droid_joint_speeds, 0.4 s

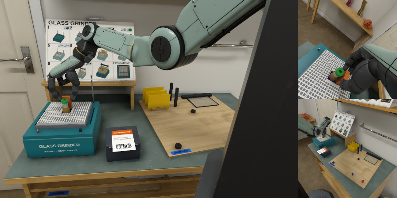R joints -73 39 55 29 -70 -55, 178 696 174, 1 1 -100, -55 84 0, 26, tips 20 33 148, 30 78 150, 8 79 150, -13 51 68. Torso joints 797. Base. Camera -291 122 509, 81 38 -44, 44 -90 5

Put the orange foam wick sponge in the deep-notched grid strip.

[0.00, 0.02, -0.09, 0.03, 0.05, -0.06, 0.91, 0.000, 0.000, 0.000, 0.000, 0.000, 0.000, -0.001, -0.003, -0.002, 0.000, 0.000, 0.000, 0.000, 0.000, 0.000, 0.000]
